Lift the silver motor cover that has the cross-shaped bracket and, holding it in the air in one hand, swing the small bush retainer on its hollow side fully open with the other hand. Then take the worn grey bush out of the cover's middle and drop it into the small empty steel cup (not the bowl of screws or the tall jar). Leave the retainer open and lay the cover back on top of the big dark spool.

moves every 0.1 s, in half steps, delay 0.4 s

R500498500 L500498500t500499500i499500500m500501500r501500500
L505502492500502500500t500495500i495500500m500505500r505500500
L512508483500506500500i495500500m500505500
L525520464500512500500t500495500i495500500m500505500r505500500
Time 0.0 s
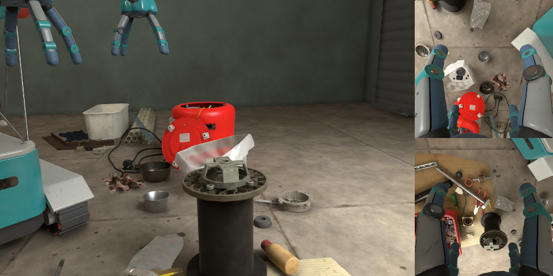C513 R435496378500600500567500575126t500427623i572500623m500572623r428500623e384431328 L462494454499600501434500425126t500573623i573500623m500427623r427500623e474438525

L539534445500518500500t500496500i496500500m500504500r504500500
L548542432498522500500i496500500m500504500r505500500
L551544426498524500500t500498500i497500500m500503500
L553546424498524498500t500500501i499500500m500501500r501500500
L553546424500524498500t500489502i482500502m500518502r517500502
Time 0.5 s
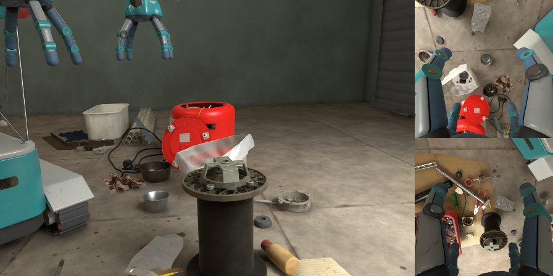C513 R435496378500600501567500575126t500427623i572500623m500572623r428500623e384431328 L467498448499600501429500430120t500567623i567500623m500433623r433500623e475442520

L553546426500524500500t500498500i499500500m500501500r500500499
L551546424498524500500t500489501i483500501m500517501r518500501
L551546424498524498500t500504498i508500498m500492498r492500498
L553544426498522498500r493500499
L550542430498522500500
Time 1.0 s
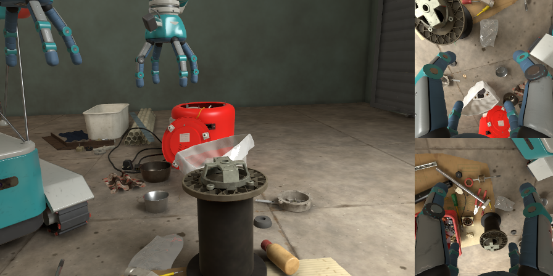C513 R435496378500600501567500575126t500427623i572500623m500572623r428500623e384431328 L481511427499600501415500448103t500560625i556500625m500444625r444500625e479453501

L548540434498522500500i505500499m500495499e491512417
L544538438498520500500t500501500e487510417
L541538441500518498500
R498496502 L534530453500516498500
L523518468498510498500
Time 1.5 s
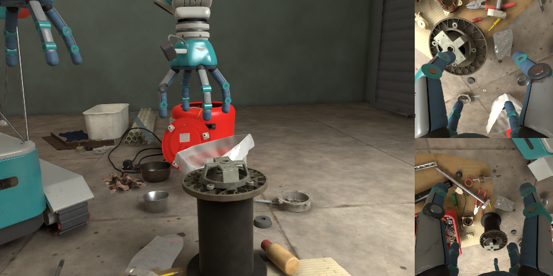C513 R435496378500600500567500575126t500427623i572500623m500572623r428500623e384431328 L495525407499600500405499468110t500562623i562500623m500438623r439500623e480457479

L512508483498506500500
L505502494
hold
hold
hold
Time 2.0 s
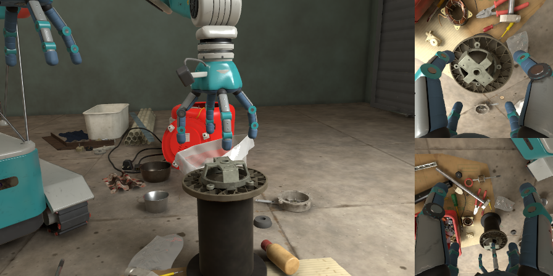C513 R435496379500600501567500575126t500427623i572500623m500572623r428500623e384431328 L504533395500600500402500481112t500563623i562500623m500438623r438500623e476458458

hold
L500494502
hold
L500494500
hold
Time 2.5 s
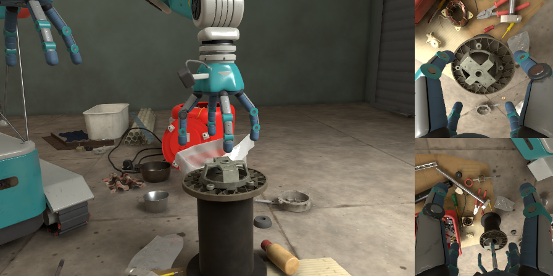C513 R435496379500600501567500575126t500427623i572500623m500572623r428500623e384430328 L504533394500600500402499482112t500563623i562500623m500438623r438500623e476458457

hold
L500498500t500498500i499500500m500501500r501500500
L500506500t500495501i494500501m500506501r505500501
L502516498t500481501i474500501m500526501r526500501
R500498500 L506530499t500496501i496500501m500504501r504500501
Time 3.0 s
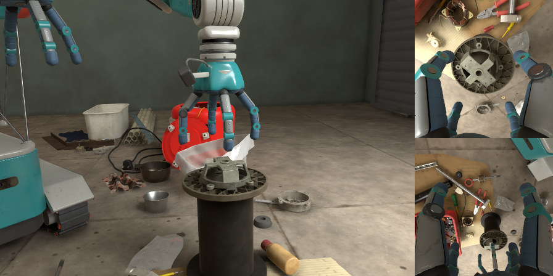C513 R435496378500600501567500575126t500427623i572500623m500572623r428500623e384430328 L505533394500600500402500482112t500563623i562500623m500438623r438500623e476458457

L506540497t500483499i475500498m500525498r525500498
L506546497t500507499i510500499m500490499r490500499
L504544496r490500498
L502536500i516500499m500485499
L500528500
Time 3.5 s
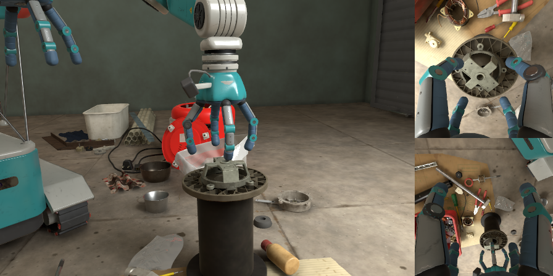C513 R435496378500600501567500575126t500427623i572500623m500572623r428500623e384431328 L506538394499600500402499482087t500552624i549500625m500451625r451500625e475458454

L500518500i503500499m500497499
L498510500
hold
hold
hold
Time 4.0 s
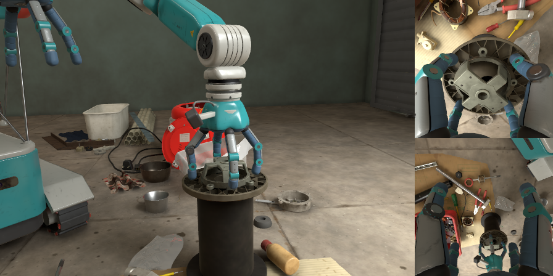C513 R435496378500600501567500575126t500427623i572500623m500572623r428500623e384431328 L507549393499600500402499482101t500557623i557500623m500443624r443500623e468459444

Lt500494500i496500500m500504500r505500500
Lt500493500i495500500m500505500
Lt500495500i495500500m500505500r506500500
Li495500500m500505500r506500500
Li495500500m500505500r506500500
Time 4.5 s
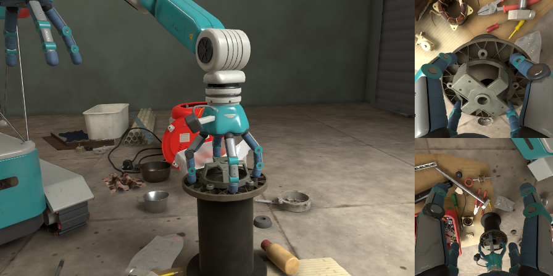C513 R435496378500600501567500575126t500427623i572500623m500572623r428500623e384431328 L507550393500600500402500482102t500557623i558500623m500442623r443500623e467459441

Li495500500m500505500r506500500
Lt500498500i495500500m500505500r505500500
Lt500497500i495500500m500505500r505500500
Lt500496500i499500500m500500501r500500501
Lt500496500i501500500m500499500r500500501
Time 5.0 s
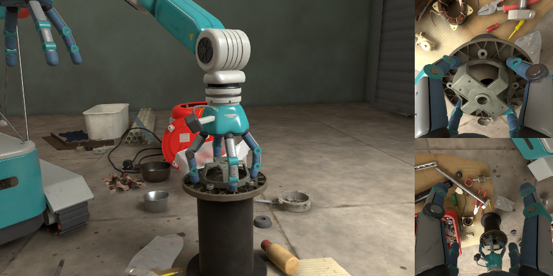C513 R435496378500600501567500575126t500427623i572500623m500572623r428500623e384431328 L507550393500600500402500482089t500552623i551500623m500449623r451500623e467459441

Lt500497500i501500500r501500500
Lt500497500r500500499
Lt500487498i478500497m500522497r521500496
Lt500472492i457500487m500543487r542500486
Lt500461485i445500474m500555474r554500473
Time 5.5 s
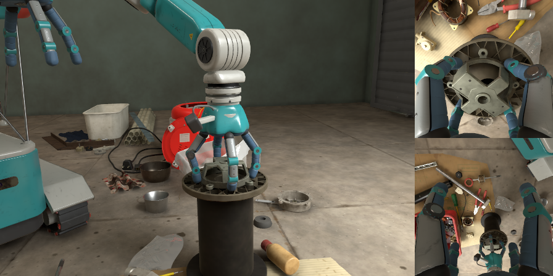C513 R435496378500600501567500575126t500427623i572500623m500572623r428500623e384431328 L507550393500600500402500482084t500548623i550500623m500450623r452500624e467459441

Lm500554475r553500474
hold
hold
R496496500501500494500 L498486500
R494498497501498488500 L492472499
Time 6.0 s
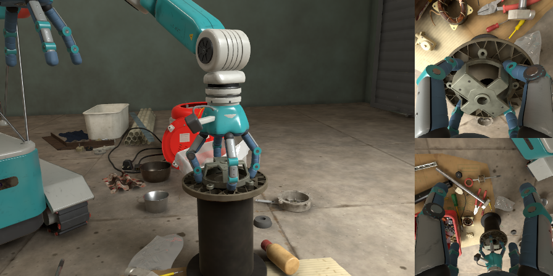C513 R435496378500600501567500575126t500427623i572500623m500572623r428500623e384431328 L507550393500600500402500482078t500544623i547500623m500453623r455500622e467459441

R488498495502498478500 L484456501498500502500
R485498493505496470500 L476444502496500504500
R481500492505496466500 L468440503489500511500
R481500492505496464500 L460446502482500519500e516510568
R480500494507496464500 L454452502476500522500
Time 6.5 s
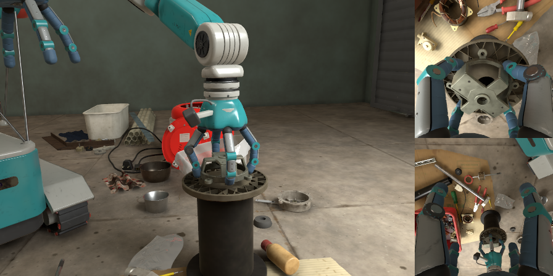C513 R435496378506600501566495575126t500427623i572500623m500572623r428500623e383431326 L505547393500600500402500482078t500544623i547500623m500453623r455500622e469460445

R483500492507496464500 L452454502474502524500
R483500492505496464500 L452454502474502526500
R483500492505496464500 L452456502474500526500
R481500492505496464500 L452458502474500526500
R481500492505496464500 L452458502474500526500
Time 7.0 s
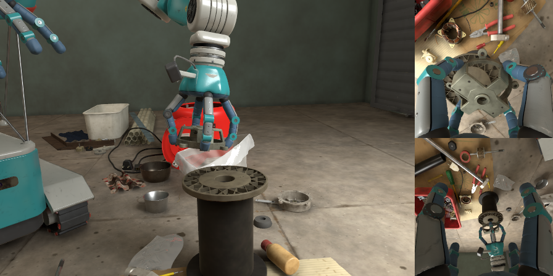C513 R431497376538592507557470576126t500427623i572500623m500572623r428500623e370434315 L494533393485598485403483483078t500544623i547500623m500453623r455500622e475462464

R483502492505494464500 L452458502474500526500
R485500493505496464500 L452460502474500526500
R485500493503496466500 L452460502472500526500
R486500495503496470500 L449460504472502526500
R490498497502498478500e458522502 L450460502474502526500
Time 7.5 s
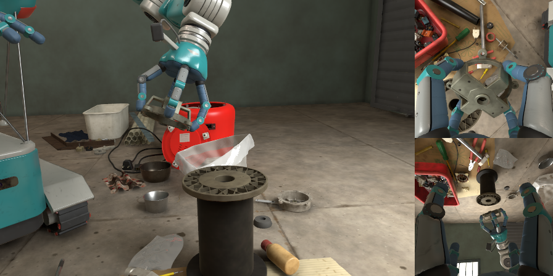C513 R427497374563576513543452576126t500427623i572500623m500572623r428500623e352444308 L482523393465586464409459490078t500544623i547500623m500453623r455500622e474465479

R494498497501500488500e478510502 L450460502474500526500
L450460502474500526500
L450460502474500526500
L452460502474500524500
L450460502474500524500
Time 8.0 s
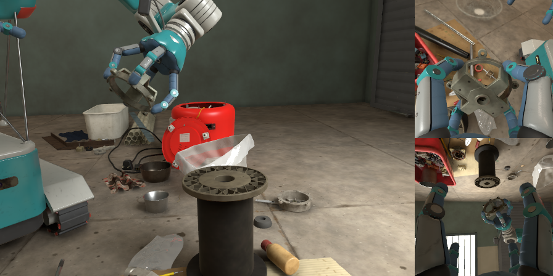C513 R424497372582554518524439575126t500427623i572500623m500572623r428500623e335453308 L467511393445561443424436505078t500544623i547500623m500453623r455500622e468470488

L450462502474502524500
L456464502476502524500
L466472501482500519500
L478480500489500511500
L488488499493500505500
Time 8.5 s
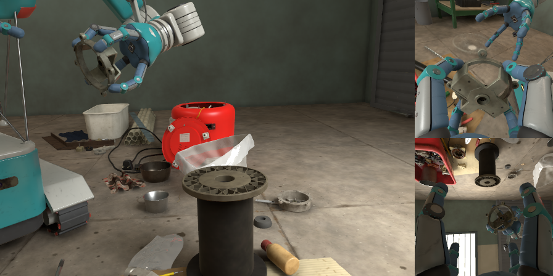C513 R424497372582554518524439575126t500427623i572500623m500572623r428500623e334454308 L454501393435534432439424521078t500544623i547500623m500453623r455500622e459477494

hold
hold
L500498502
Lt500463486m499554475
Lm499554475
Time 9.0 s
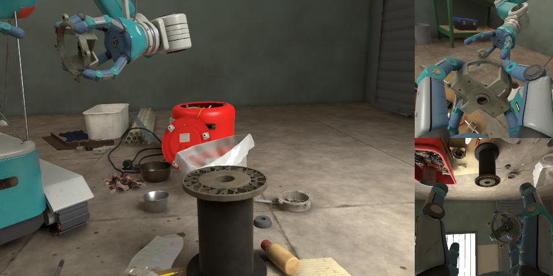C513 R424497372582554518524439575126t500427623i572500623m500572623r428500623e334454308 L446495393431514429450420533078t500544623i547500623m500453623r455500622e451482495

R498496502 Lm499554475
L498498500m499554475
Lm499554475
R500496500 Lm499554475
Lm499554475
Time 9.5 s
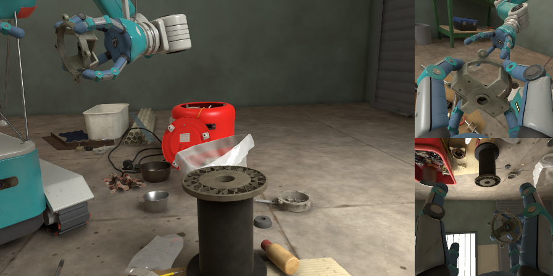C513 R424497372582554518524439575126t500427623i572500623m500572623r428500623e334454308 L446495393431514429450420532078t500544623i547500623m500453623r455500622e451482495

Lm498554474
R502498502500500498500 Lm498554474
R504498502499504494500 Lm498554475
R508498505495510488500 Lm498554475
R513498507492516481500 Lm498554475
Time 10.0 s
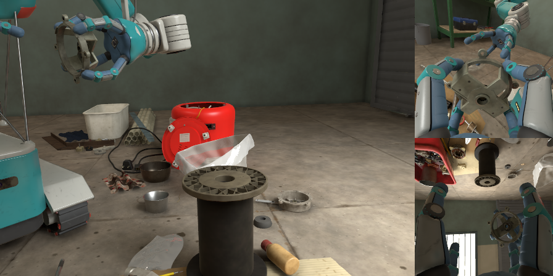C513 R423497372582554518524439575126t500427623i572500623m500572623r428500623e334454308 L446495393431514429450420532078t500544623i547500623m500453623r455500622e451482495

R517498510488520477500 Lm498554474
R517498510488522475500 Lm498554474
R519498508488522475500 Lm498554475
R521498508488520475500 Lm498554475
R527500508490516479500 Lm498554475
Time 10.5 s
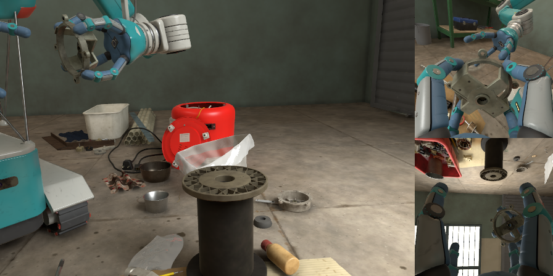C513 R426497373589545508524439576126t500427623i572500623m500572623r428500623e333461312 L446495393431514429450420532078t500544623i547500623m500453623r455500622e451482495

R536502505491510485500e523522532 Lm498554475r553499475
R540504503493504491500 Lm498554475r553499475
R540502503495502493500 Li447499474m498554474
R532500503 Li447499474m498554474
R520498502 Li447499474m498554474
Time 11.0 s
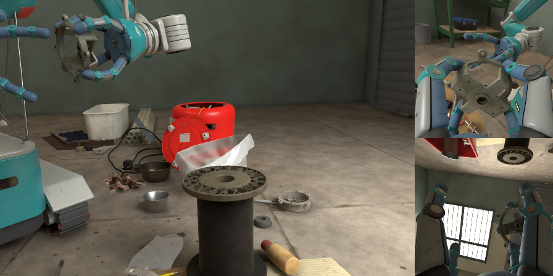C513 R433497375596525488525442578126t500427623i572500623m500572623r428500623e332476327 L446495393431514429450420532078t500544623i547500623m500453623r455500622e451482495

R514496505 Lm498554475r553499475
R515494509 Lm498554475r553499475
R515494511 Lm498554475r553499475
R513494511 Lm498554475r553499475
R509496509 Lm498554475r553499475
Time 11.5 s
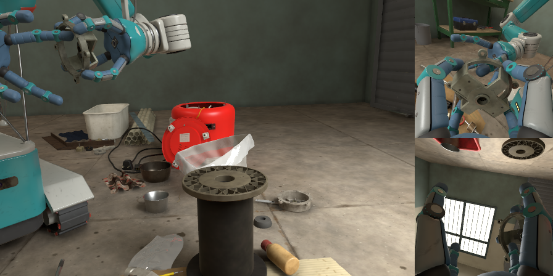C513 R442498375597521486524444579126t500427623i572500623m500572623r428500623e339477331 L446495393431514429450420532078t500544623i547500623m500453623r455500623e451482495

R508498505 Lm498554475r553499475
R506502503 Lm498554475r553499475
R506504501 Li447499475m498554475r553499475
R506506497 Li447499475m498554475r553499475
R505506494m500501500 Li447499475m498554475r553499475
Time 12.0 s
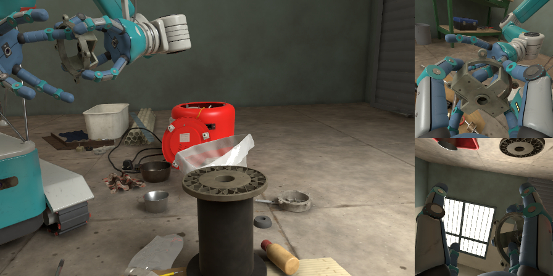C513 R445498377597521486524444579126t500427623i572500623m500572623r428500623e343478334 L446495393431514429450420532078t500544623i547500623m500453623r455500623e451482495

R501508494 Li447499475m498554475r553499475
R499508494498504504500m500498501 Li447499475m498554475r553499475
R495506493495512506500m500496502e507504509 Li447499475m497554475r553499475
R490504497495522508500m500493503 Li447499475m497554475r553499475
R486502499493528511500m500491504 Li447499475m497554475r553499475
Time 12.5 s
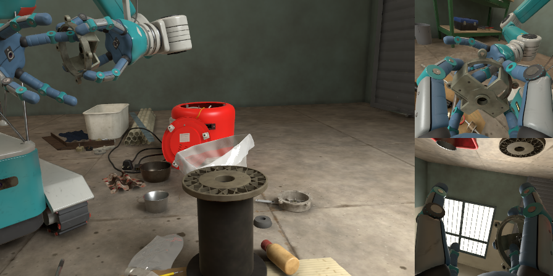C513 R446499377597520487523443579126t500427623i572500623m500576622r428500623e343478334 L446495393431514429450419532078t500544623i547500623m500452623r455500623e451482496

R484502501493530513500m500489505 Li447499475m497554475r553499475
R484502499495526512500m500487505 Li447499475m497554475r553499475
R488504495 Li447499475m497554475r553499475
R491508491m500487505 Li447499474m497554474r553499474
R493510489m500486505 Li447499474m497554474r553499474
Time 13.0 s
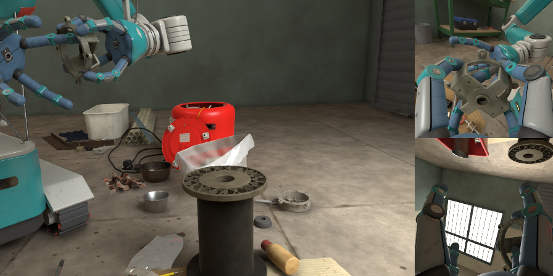C513 R443500376593525472537447576126t500427623i572500623m500579621r428500623e343480338 L446495393431514429450419532078t500544623i547500623m500452623r455500623e451482496

R493508491m500483506 Li447499474m497554474r553499474
Rm500481507 Li447499474m497554474r553499474
Rm500479508 Li447499474m497554474r553499474
Rm500477508 Li447499474m497554474r553499474
R497506494m500475509 Li447499474m497554474r553499474
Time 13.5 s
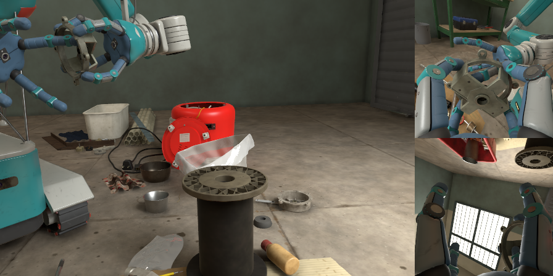C513 R441501375590527465544448573126t500427623i572500623m500581619r428500623e343482342 L446496392431514429450419532078t500544623i547500623m500452623r455500623e451482495

R495506492m500474509 Li447499474m497554474r553499474
R491506487m500472509 Li447499474m497554474r553499474
R487506483m500471509 Li447499474m497554474r553499474
R488508481m500469509 Li447499474m497554474r553499474
R485514483500508502500m500468510 Li447499474m497554474r553499474
R479518488504516498500m500466510e489508513 Li447499474m497554474r553499474
R476522496508520495500m500463510 Li447499474m497554474r553499474
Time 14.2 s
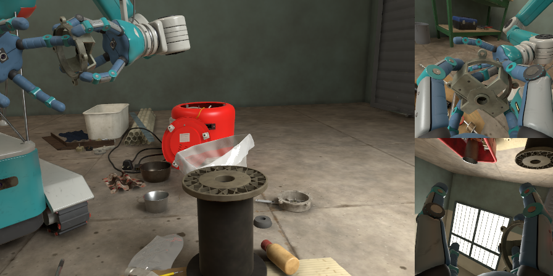C513 R441500375590527465544448573126t500427623i572500623m500580619r428500623e342482342 L445496392431514429451419532078t500544623i547500623m500452623r455500623e451482495

R476524500510522495500m500460511
R474526502512524495500m500458511
R476524502510522495500m500456510
R476524504510522495500m500454510
R475526506510522495500m500453509
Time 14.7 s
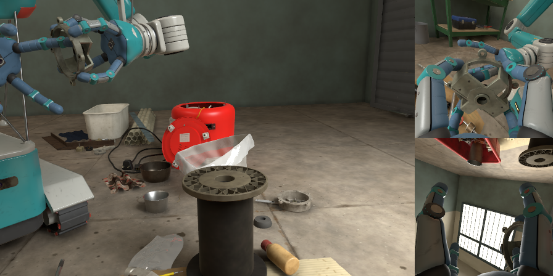C513 R438503375587526458549443566126t500427623i572500623m500582619r428500623e341484345 L444496392430515430451419532078t500544623i547500623m500452623r455500623e451482494

R477528508510522497500m500452509
R477528508510522497500m500452508
R477528510510522497500m500451508
R479528512510522497500
R481528514510522497500m500451507
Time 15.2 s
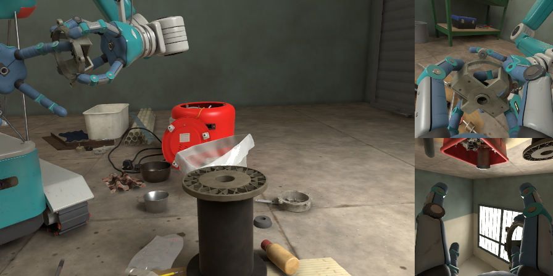C513 R434506378580525445555432549126t500427623i572500623m500579620r428500623e339489357 L444496392430515430451419532078t500544623i546500623m500452623r455500623e451482495

R481528514510520497500
R481526510508516501500m500452507
hold
R486518499
hold
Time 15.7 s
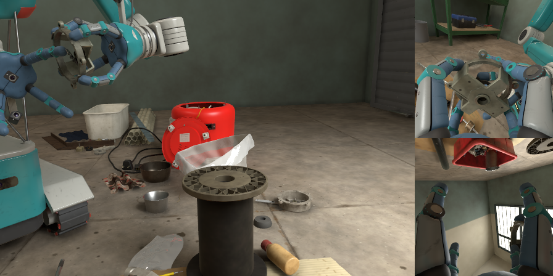C513 R432509383570526434556423529126t500427623i572500623m500577621r428500623e340490369 L444497393430515430450419531078t500544623i546500623m500452623r454500623e451482495

hold
hold
R492510495497498508500
R497502494493494507500e502500480
R501494492491490507500
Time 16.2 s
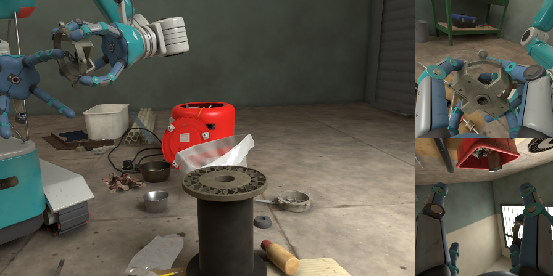C513 R431510384568527432556421524126t500427623i572500623m500576622r428500623e340491374 L444497393430516430450419531078t500544623i546500623m500452623r454500623e451482495

R513474493492486503500m500504500
R514468495494482503500m500531496
R511470493494478503500m500535495
R509472493496472504500m500523494
R507476491498468504500
R513476491498466504500m500509497
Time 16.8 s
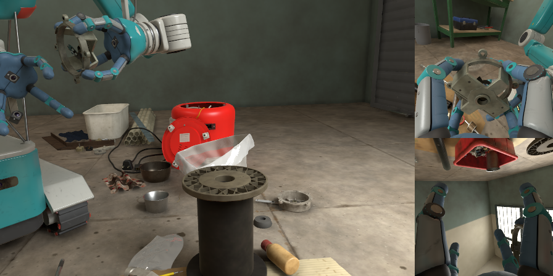C513 R432508383571526435557424532096t500427623i572500623m500536629r428500623e341490369 L446495393431514429450420532078t500544623i546500623m500453623r455500623e451482495

R521478490500466504500m500512496e504478432 Li447500475m500554475r552500474
R527480492501468506500m500516494e514474435
R529482492503472510500m500520493
R526490496509484517500m500524491
R522498498512498521500m500527489
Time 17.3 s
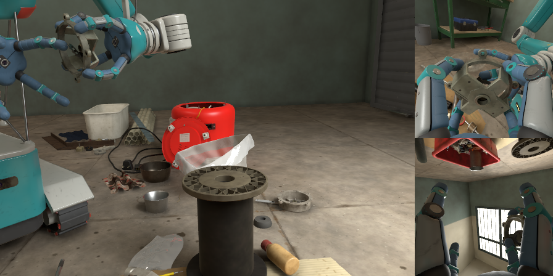C513 R435502381585528455549428549121t500427623i572500623m500561627r428500623e338488354 L446494393431514428450420533078t500544623i547500623m500453623r455500623e451482496

R518506502514506525500m500529488
R514510503514510527500m500529487
R508512505510510523500m500529487
R502510504507508515500m500526486
R496508504505504508500m500522487
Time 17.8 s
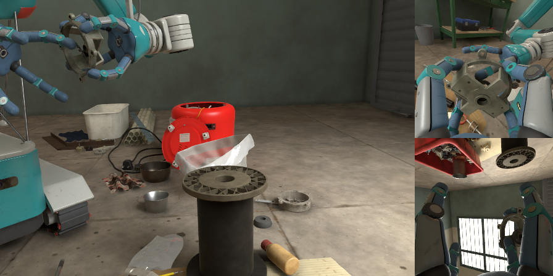C513 R439501380588540475547431554121t500427623i572500623m500561626r428500623e340483343 L448495393433514427450420532078t500544622i547500622m500452623r455500623e451482496

R492506503
R490506503m500511492
R490506503m500508493
R492504503m500504495e496500498
R492504503m500502497e496500496
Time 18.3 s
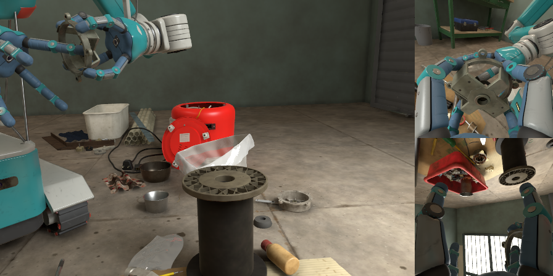C513 R439507379578557473562436546126t500427623i572500623m500581620r428500623e343484345 L446494393431514428450420533078t500544622i547500623m500453623r455500623e451482496

R492502503m500500499e496500500
R492502503m500499501e494502499
R494504501m500497502e494502499
R494506499m500495503e494502499
R492502497m500493504 Li446501474m501554475
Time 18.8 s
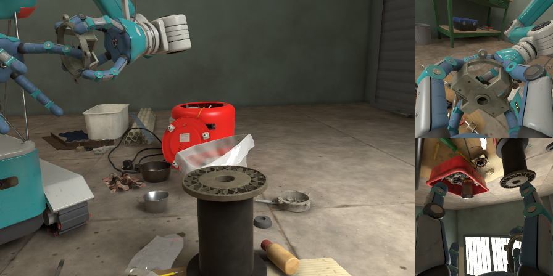C513 R437509379578557474562436545126t500427623i572500623m500583617r428500623e342484345 L446495393431514429450420532078t500544622i547500623m500453623r455500623e451482496

R492502499m500493504 Li446501474m501554475
R492502501m500494504 Li446501474m501554475
R494502501 Li446501474m501554475
R494502501 Li446501474m501554475
R492502499 Li446501474m501554475
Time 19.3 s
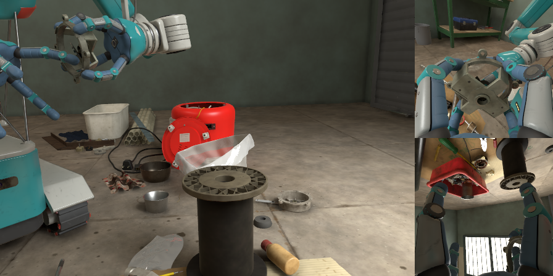C513 R435510379578557474562436545126t500427623i572500623m500579619r428500623e340484345 L446495393431514429450420532078t500544622i547500623m500453623r455500623e451482495

R494500499 Li446501474m502554475
R496500502 Li446501474m502554475r552501474
Li446501474m502554475r552501474
Li446501474m502554475r552501474
R500496500 Li446501474m502554475r552501474
